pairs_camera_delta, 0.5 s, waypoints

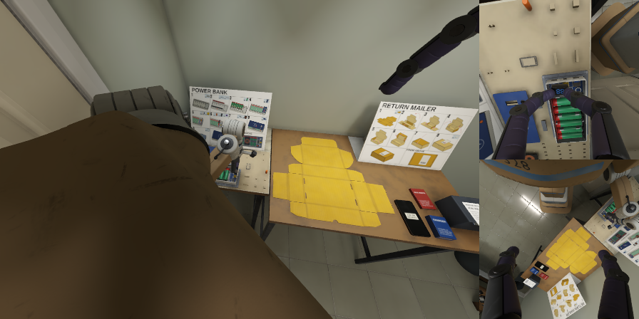R 202 -33 130, 0 61 79, -50 -69 53, 126, tips 0 -74 146, 0 74 147. L -16 39 744, 1 61 79, -22 78 -59, 13, tips 0 15 146, 0 -15 146. Base. Head 60 52. Camera 684, 0 -61 -79

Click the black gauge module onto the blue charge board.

R: position x=+1 y=+0 z=+1 index index_x=+0 index_y=+0 index_z=+0 | L: position x=-24 y=+7 z=-2 rotation rx=+0.0 ry=-3.3 rz=-3.4 grip=-13 thumb thumb_x=+0 thumb_y=-7 thumb_z=-3 index index_x=+0 index_y=+9 index_z=-3 | base forward=+0 left=+0 turn_left=+0.0
